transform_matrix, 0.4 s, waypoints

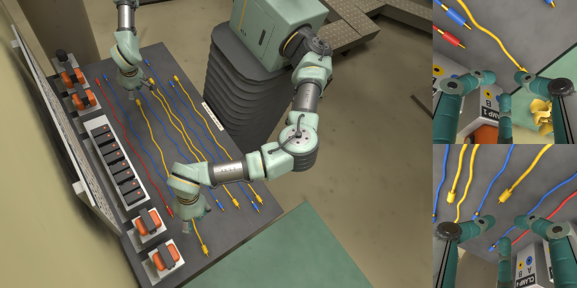R 531 -135 108, -6 -22 -97, 100 6 -7, 29, tips 0 -23 147, 19 12 146, -19 12 146. L 582 409 113, -1 24 -97, -97 25 7, 29, tips 0 23 147, 20 -11 146, -20 -11 146. Base. Camera 724 539 962, -36 -33 -87, -83 53 15
right matrix: -0.076 0.995 -0.057 0.531 0.974 0.062 -0.220 -0.135 -0.215 -0.072 -0.974 0.108; gripper: 0.029; thumb: 0.000 -0.023 0.147; index: 0.019 0.012 0.146; middle: -0.019 0.012 0.146
left matrix: -0.260 -0.966 -0.006 0.582 -0.937 0.250 0.243 0.409 -0.233 0.068 -0.970 0.113; gripper: 0.029; thumb: 0.000 0.023 0.147; index: 0.020 -0.011 0.146; middle: -0.020 -0.011 0.146
base: 0.000 0.000 0.000

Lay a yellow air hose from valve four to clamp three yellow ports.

right matrix: -0.077 0.996 -0.055 0.530 0.971 0.062 -0.232 -0.125 -0.228 -0.071 -0.971 0.110; gripper: 0.030; middle: -0.020 0.012 0.146
left matrix: -0.258 -0.966 -0.005 0.581 -0.940 0.250 0.232 0.419 -0.223 0.065 -0.973 0.109; gripper: 0.030
base: -0.001 0.003 0.002
